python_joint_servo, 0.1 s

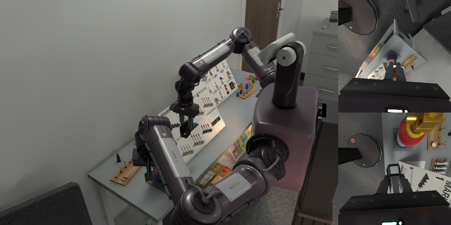R joints 127 34 -120 109 -73 26 -100, 459 -151 269, 0 0 -100, 99 -17 0, 32. L joints 127 69 -108 120 -74 24 -103, 447 215 330, 18 -35 -92, 93 36 5, 8. Torso joints 726. Base. Camera 23 903 1084, 37 -75 -54, -91 -40 -7
right.servo_j([2.218, 0.600, -2.098, 1.902, -1.272, 0.450, -1.741])
right.gripper.move(0.032)
left.servo_j([2.224, 1.208, -1.878, 2.094, -1.299, 0.419, -1.800])
left.gripper.move(0.008)
torso.move(0.726)
base.move(0.000, 0.000, 0.000)

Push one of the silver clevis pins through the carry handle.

right.servo_j([2.324, 0.481, -2.129, 1.783, -1.269, 0.604, -1.720])
right.gripper.move(0.000)
left.servo_j([2.226, 1.208, -1.877, 2.093, -1.301, 0.422, -1.801])
left.gripper.move(0.000)
torso.move(0.725)
